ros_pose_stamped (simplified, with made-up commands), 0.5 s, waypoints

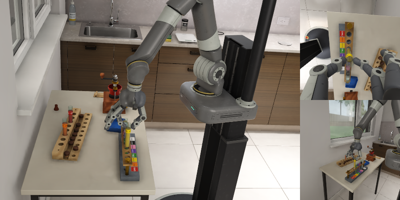R 449 53 217, 6 -1 -100, 97 -24 7, 17, tips 0 -22 175, 30 95 176, 0 18 177, -30 95 176. Base. Camera 886 1380 1059, -33 -83 -45, -94 33 9
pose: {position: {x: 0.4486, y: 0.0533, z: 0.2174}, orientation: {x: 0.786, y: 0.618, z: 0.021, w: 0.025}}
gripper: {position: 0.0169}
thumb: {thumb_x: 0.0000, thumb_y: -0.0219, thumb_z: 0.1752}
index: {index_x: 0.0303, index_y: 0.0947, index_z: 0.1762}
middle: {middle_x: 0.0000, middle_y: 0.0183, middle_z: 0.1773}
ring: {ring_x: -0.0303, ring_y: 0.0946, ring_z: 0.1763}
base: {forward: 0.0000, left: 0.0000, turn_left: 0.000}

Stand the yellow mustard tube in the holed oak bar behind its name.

pose: {position: {x: 0.4506, y: 0.0539, z: 0.1916}, orientation: {x: 0.786, y: 0.617, z: 0.021, w: 0.025}}
gripper: {position: 0.0024}
thumb: {thumb_x: 0.0000, thumb_y: -0.0113, thumb_z: 0.1714}
index: {index_x: 0.0303, index_y: 0.0945, index_z: 0.1763}
middle: {middle_x: 0.0000, middle_y: 0.0032, middle_z: 0.1713}
ring: {ring_x: -0.0303, ring_y: 0.0947, ring_z: 0.1762}
base: {forward: 0.0001, left: 0.0000, turn_left: 0.000}
